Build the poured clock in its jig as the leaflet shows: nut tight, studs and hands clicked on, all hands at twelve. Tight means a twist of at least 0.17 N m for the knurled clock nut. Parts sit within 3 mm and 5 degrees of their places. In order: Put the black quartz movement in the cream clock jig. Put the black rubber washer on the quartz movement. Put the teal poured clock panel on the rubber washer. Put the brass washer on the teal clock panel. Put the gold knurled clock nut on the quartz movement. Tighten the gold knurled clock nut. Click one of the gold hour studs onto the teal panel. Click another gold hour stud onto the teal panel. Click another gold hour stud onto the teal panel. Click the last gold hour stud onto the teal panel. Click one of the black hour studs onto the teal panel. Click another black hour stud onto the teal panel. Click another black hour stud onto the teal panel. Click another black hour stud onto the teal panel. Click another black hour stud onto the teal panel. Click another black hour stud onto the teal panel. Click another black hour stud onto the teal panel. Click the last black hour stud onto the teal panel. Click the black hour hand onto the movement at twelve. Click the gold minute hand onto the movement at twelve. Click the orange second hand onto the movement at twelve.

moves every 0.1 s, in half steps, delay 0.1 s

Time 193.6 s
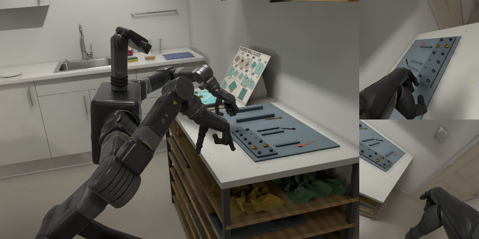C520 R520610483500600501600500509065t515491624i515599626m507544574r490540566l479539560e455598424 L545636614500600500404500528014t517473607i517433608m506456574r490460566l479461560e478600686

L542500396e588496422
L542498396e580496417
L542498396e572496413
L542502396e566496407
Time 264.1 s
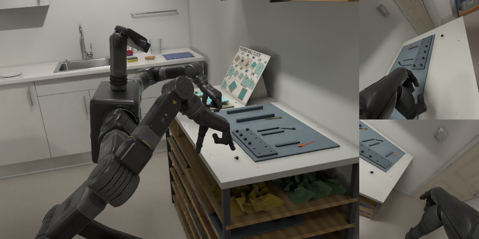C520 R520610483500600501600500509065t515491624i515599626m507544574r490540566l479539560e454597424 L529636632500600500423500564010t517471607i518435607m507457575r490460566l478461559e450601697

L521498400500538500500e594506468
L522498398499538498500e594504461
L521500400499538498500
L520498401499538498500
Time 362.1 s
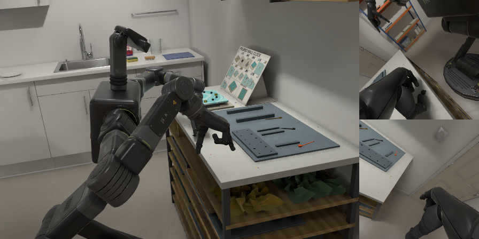C520 R520610483500600501600500509065t515491624i515599626m507544574r490540566l479539560e454597424 L507651612500600500500500600010t517471606i517435608m507457574r490460566l479461560e459601695

hold
L501500502
L499500503
L499500503
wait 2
L502500499499494506500
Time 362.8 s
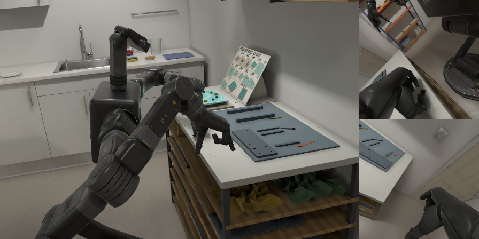C520 R520610483500600501600500509065t515491624i515599626m507544574r490540566l479539560e454597424 L507652613500600500500500600010t517471606i517435608m507457574r490460566l479461560e459601695

L502502496500490514500
L502504496499492524500
L502504499498498530500
L501504502497500533500
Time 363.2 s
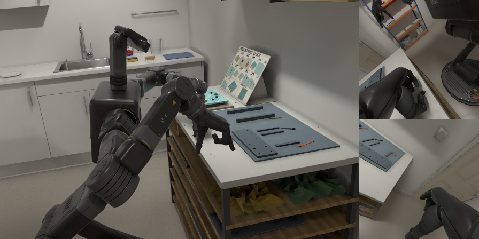C520 R520610483500600501600500509065t515491624i515599626m507544574r490540566l479539560e454597424 L507652612487599499495500600010t517471606i517435608m507457574r490460566l479461560e462601694

L501504502498500534500e536502486
L500506500498500534500
L500506500498500534500
L501506502498500534500
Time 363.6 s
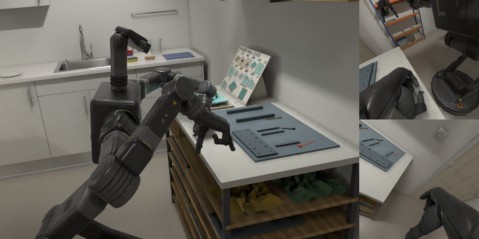C520 R520610483500600501600500509065t515491624i515599626m507544574r490540566l479539560e454598424 L506653612463593498495500600010t517471606i517435608m507457574r490460566l479461560e469602691

L501508502497500533500
L500514500498500523500
L498518501500500512500
L498514501500500504500
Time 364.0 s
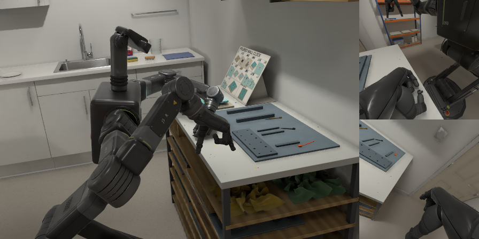C520 R520610483500600501600500509065t515491624i515599626m507544574r490540566l479539560e455598424 L505656612445584496495501600010t517471606i517435608m507457574r490460566l479461560e475605688

L500510500
L500504500500500500500
L498502501
hold
hold
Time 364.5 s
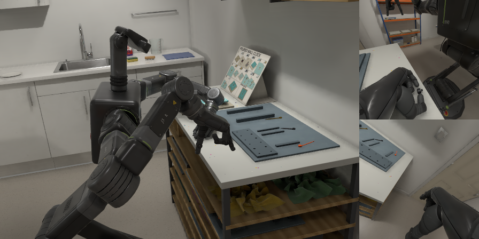C520 R520610483500600501600500509065t515491624i515599626m507544574r490540566l479539560e455598424 L505657612445583496494500600010t518471606i517435608m507457574r490460566l479461560e476606687

L498504501
L497506499t500501500l500501500
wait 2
Lt499498500i500503500
Lt500495500i501505500
Ll500499500
Li501505500
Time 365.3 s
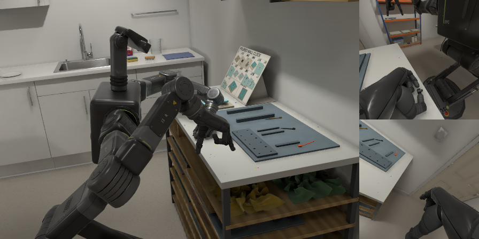C520 R520610483500600501600500509065t515491624i515599626m507544574r490540566l479539560e454598424 L505657612445583496494501600006t518469606i518438608m507457574r490460566l479462560e476606687

Li500505500
Lt499498500i500505500
Lt500502500i500501500
Lt500499499i501502499m500500498r500499499l500500499
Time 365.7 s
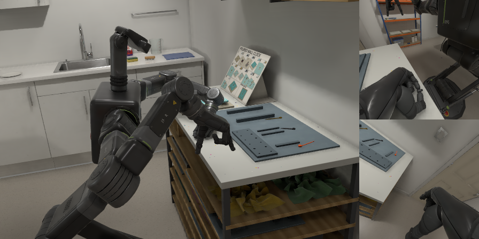C520 R520610483500600501600500509065t515491624i515599626m507544574r490540566l479539560e454598424 L505657612445583496494501600002t518467606i518443608m507457574r490460566l479461559e476606687

Lt500497498i501503498m500500497r500500497l500500497
Lm500500497l501500497
Lt500496498i500504498m500500497r500500497
Lt500496499i500505498m500500497r500500497l501499498
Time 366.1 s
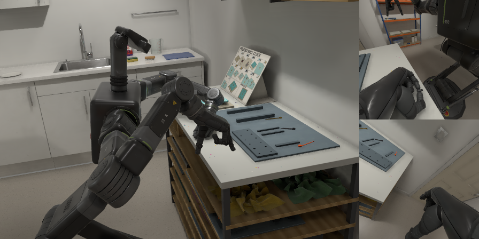C520 R520610483500600501600500509065t515491624i515599626m507544574r490540566l479539560e454598424 L505657612445583496495501600001t518466605i519443607m507457571r490460563l479461557e476607687

Lm500500497l500500498
Lm500500497r500500497l500500498
L498502504m500500497r500500497l500500498
L499498506
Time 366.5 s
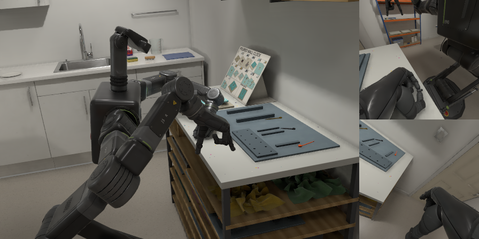C520 R520610483500600501600500509065t515491624i515599626m507544574r490540566l479539560e454598424 L505657612445583496495501600001t518466606i518443607m507457568r490460560l479460554e476607687

L503496505m500500497r500499497l500499498
L509492506e506488498
L520492513t500498499i501503499m500499498e511488495
L531494518t500499499i500502499m500499500r500498500e513498491
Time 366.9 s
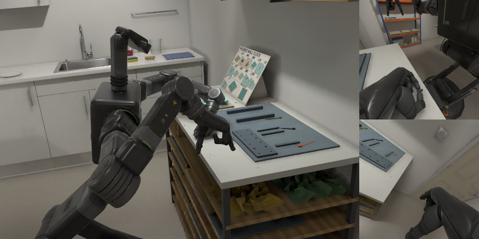C520 R520610483500600501600500509065t515491624i515599626m507544574r490540566l479539560e455598424 L507656613444583497495500600001t518466606i518443608m507457564r490459557l479459552e476606687

L537496521m500499502r500499502l500500501e515502490
L537496521m500500503l500500502
L535498520
L530496516
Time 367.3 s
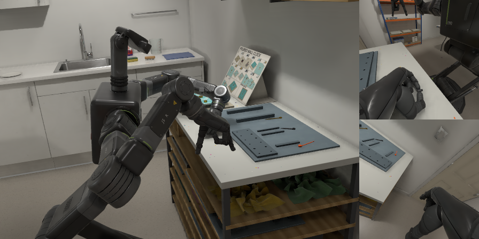C520 R520610483500600501600500509065t515491624i515599626m507544574r490540566l479539560e455598424 L515656618444583496494500600001t518466606i518442608m507456567r490458559l478459554e480605685

L517498511
hold
hold
L498498501
Lt500499500m500500501r500500501l501501501
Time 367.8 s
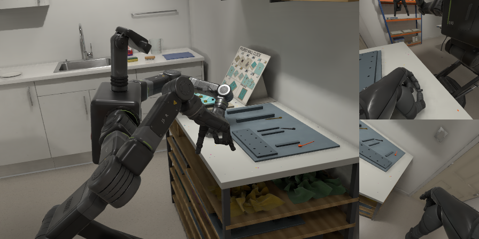C520 R520610483500600501600500509065t515491624i515599626m507544574r490540566l479539560e455598424 L518655619444583497495500600001t518466606i518442608m507456567r490458559l478459554e481606684

hold
L501496502501500497500
L501494502501500490500
L503490501501500483500
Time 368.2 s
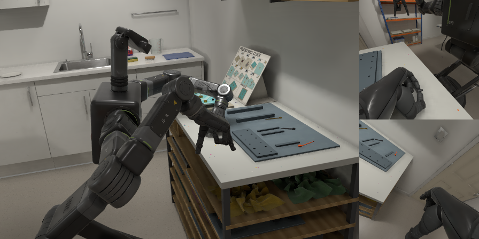C520 R520610483500600501600500509065t515491624i515599626m507544574r490540566l479539560e455598424 L518655619446584497494500600002t518466606i518442608m507456568r490458560l479460555e481605684

L503484501501500476500
L504484502502500470500
L503488505501500468500
L504492507500500467500e469486518
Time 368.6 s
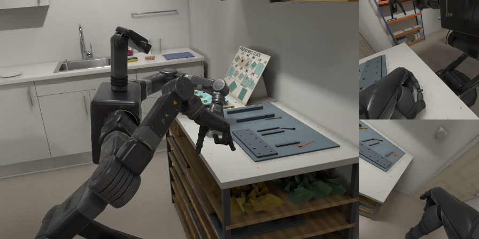C520 R520610483500600501600500509065t515491624i515599626m507544574r490540566l479539560e455598424 L520653619462593498495500600002t518466606i518443608m507456568r490458560l479460555e477603687

L506496506502500466500
L506498506503500467500
L506498506503500467500
L504498507500500467500
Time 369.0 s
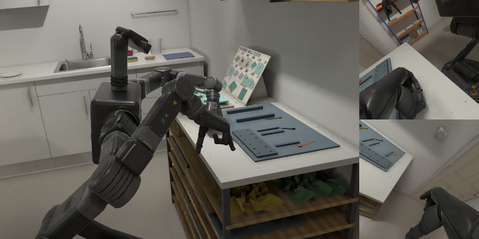C520 R520610483500600501600500509065t515491624i515599626m507544574r490540566l479539560e455598424 L522653621489599500495500600002t518466606i518443608m507456568r490458560l479460555e468601691

L504498507500500467500
L504498507503500467500
L506498506503500467500
L506500506503500467500
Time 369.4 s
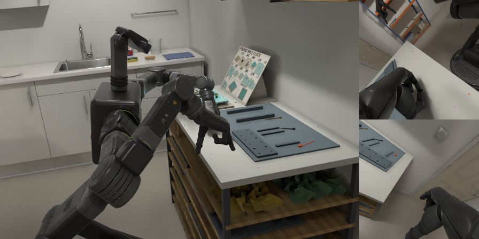C520 R520610483500600501600500509065t515491624i515599626m507544574r490540566l479539560e455598424 L524653622510600501495500600002t518466606i518443608m507456568r490458560l479460555e462602694

L506500506500500467500
L504500507500500467500
L504498507503500467500
L504498507503500467500
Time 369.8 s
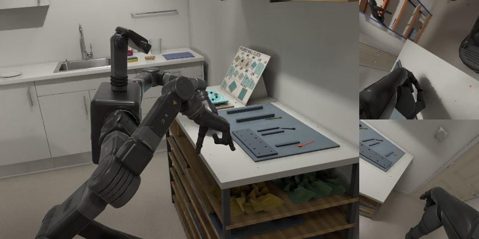C520 R520610483500600501600500509065t515491624i515599626m507544574r490540566l479539560e455598424 L526653623534594501495500600002t518466606i518443608m507456568r490458560l479460555e454602696

L506500506502500466500
L506500506503500467500
L506500506501500468500
L506500506500500467500
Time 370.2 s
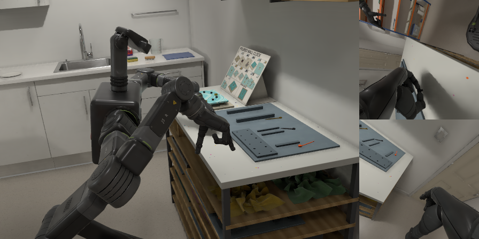C520 R520610483500600501600500509065t515491624i515599626m507544574r490540566l479539560e455598424 L529652624555583503495500600002t518466606i518443608m507456568r490458560l479460555e447603698

L506500506503500467500
L506500506503500467500
L506502506501500468500
L504508507501500476500
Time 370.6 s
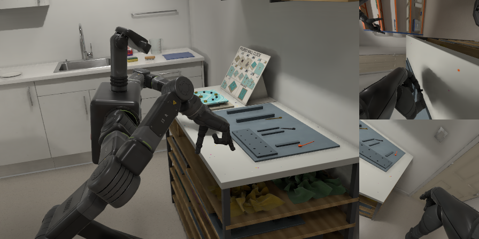C520 R520610483500600501600500509065t515491624i515599626m507544574r490540566l479539560e455598424 L531652626575565504494500600002t518466606i518443608m507456568r490458560l479460555e439603698

L502514503500502486500
L501516502500500493500
L500514500
L501508497500500500500
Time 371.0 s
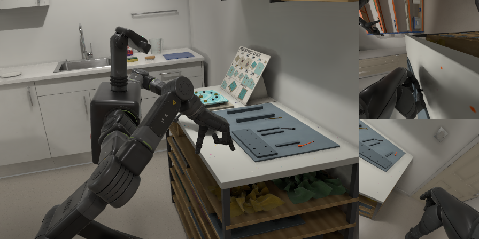C520 R520610483500600501600500509065t515491624i515599626m507544574r490540566l479539560e455598424 L531654626580560504495500600002t518466606i518443608m507456568r490458560l479460555e437604698

hold
L501502502
hold
Lt501498499i501503499
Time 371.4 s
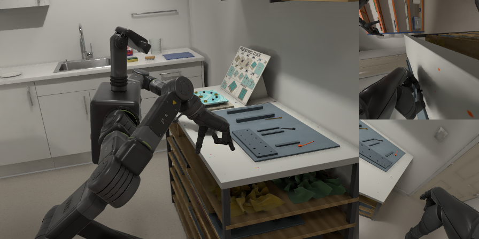C520 R520610483500600501600500509065t515491624i515599626m507544574r490540566l479539560e455598424 L531655626580560504495500600002t517466606i518443608m507456568r490458560l479460555e438604698

Lt501497498i501504498m500500499r499500499l500499499
L501502502i501505498m500500498r499500498l500499498
L501504502t501496498m500500497r500499497
Ll500499498
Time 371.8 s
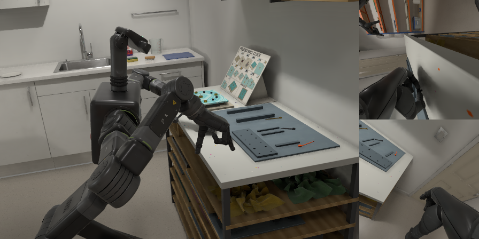C520 R520610483500600501600500509065t515491624i515599626m507544574r490540566l479539560e455598424 L531655626580560504495500600001t518466606i519443608m507456566r490458559l478459553e438604698

Lm500499498r500499498l500499498
Lt501497499m500499498
hold
Lt500498499i500502499
Lt500500499i500501500m500501501r500500501l500500501
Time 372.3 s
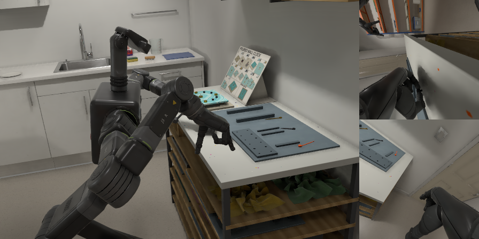C520 R520610483500600501600500509065t515491624i515599626m507544574r490540566l479539560e455598424 L531655626580560504495500600001t517466606i519443608m507455563r490457557l478458551e438604698

Lt500501500i500499500
Lt500502500i500498500
Lt500503501i500498500
Lt501504500i500497500
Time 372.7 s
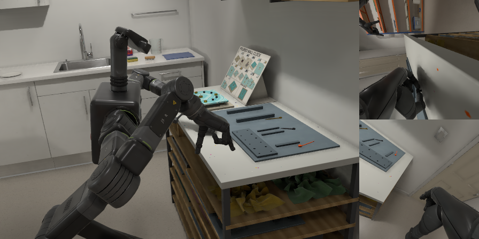C520 R520610483500600501600500509065t515491624i515599626m507544574r490540566l479539560e455598424 L531655626580560504495500600003t517467606i518441608m507456564r490457558l478458552e438604698

Lt500504500i499495500m500500501
L500498500t500501500m500500502r500501501l500501501
Lm500500504r500501502l501502502
Lm500500506r500502503l500501503
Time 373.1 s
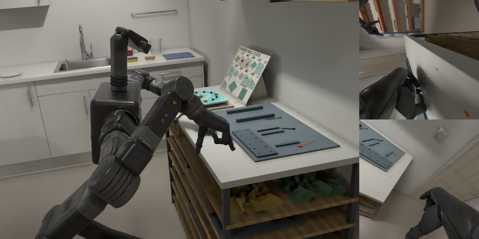C520 R520610483500600501600500509065t515491624i515599626m507544574r490540566l479539560e455598424 L531655626580560504495500600009t517471606i518436608m507456565r490458558l478459553e438604698

Lm499500506r500502504l501501505
Lm499500505r500502504
Lm500500503l501501503
Lm500500502r500500502
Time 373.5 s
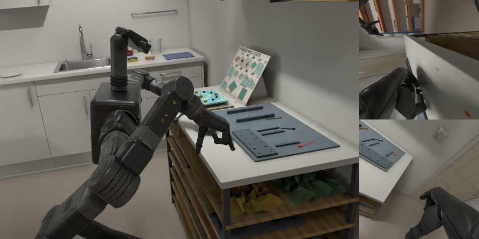C520 R520610483500600501600500509065t515491624i515599626m507544574r490540566l479539560e455598424 L531655626580560504495500600009t517470606i517436608m506456572r490460563l479460558e438604698

L500492500501500502500r500500502l500500501
L500480500500500504500m500500501l500500501
L503476501499500510500
L503484501498500523500r500499501
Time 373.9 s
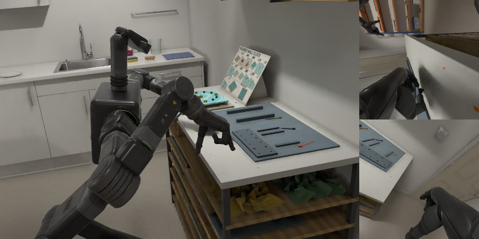C520 R520610483500600501600500509065t515491624i515599626m507544574r490540566l479539560e455598424 L531653626578562504495500600009t517470606i517436608m506457574r490461565l478461559e438604698

L503492501498500530500
L504494500497500533500
L504494500498500534500e537490498
L503496501498500534500
